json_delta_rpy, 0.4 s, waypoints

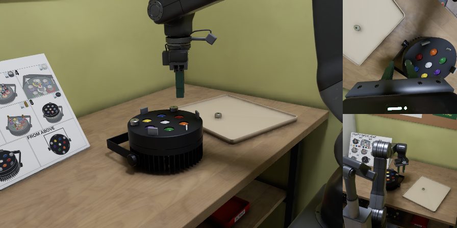R 543 -2 154, 0 0 -100, -62 79 0, 33. Base. Camera -49 677 414, 64 -69 -34, -74 -67 -4

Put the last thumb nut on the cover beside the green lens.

{"arm": {"position": {"x": 4.0, "y": -53.6, "z": -1.0}, "rotation": {"roll": 0.2, "pitch": 0.1, "yaw": 26.4}}, "base": {"forward": 0.0, "left": 0.2, "turn_left": 0.0}}
